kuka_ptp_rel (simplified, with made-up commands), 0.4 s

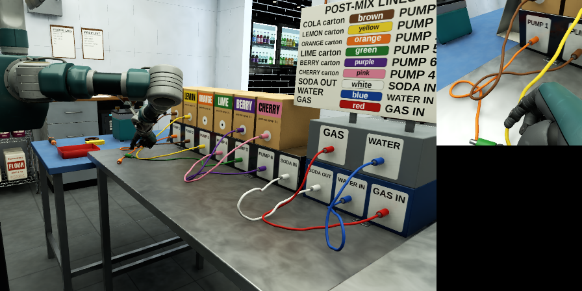R joints 92 46 -118 117 -142 19 -77, 472 32 878, -19 61 -77, 96 29 0, 12, tips 15 28 124, 15 66 126, 6 43 74, -10 41 66, -22 39 59. Torso joints 655. Base. Camera -219 -1124 1195, 70 68 -23, 70 -71 3

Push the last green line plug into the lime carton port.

PTP_REL {A1 -8.86, A2 -1.67, A3 5.86, A4 -0.66, A5 -5.89, A6 3.90, A7 1.40}
